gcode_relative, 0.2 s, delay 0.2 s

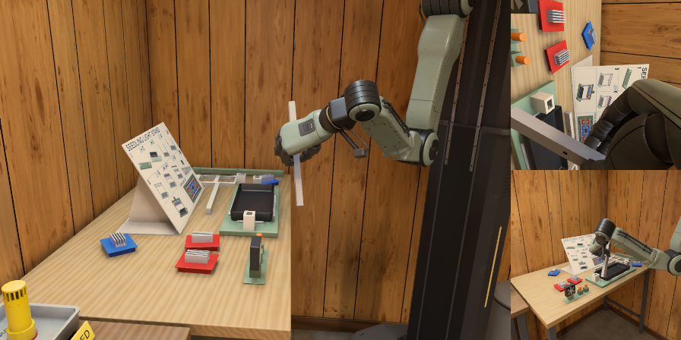R 498 -56 243, -34 -72 -61, 93 -34 -11, 11, tips 19 39 149, 27 69 150, 6 69 150, -16 67 145. Base. Camera 1021 808 489, -41 -87 -27, -91 42 1

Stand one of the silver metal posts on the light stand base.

G91 G1 X18.7 Y-17.4 Z-4.4 A-4.3 B1.2 C-1.0 S0.0
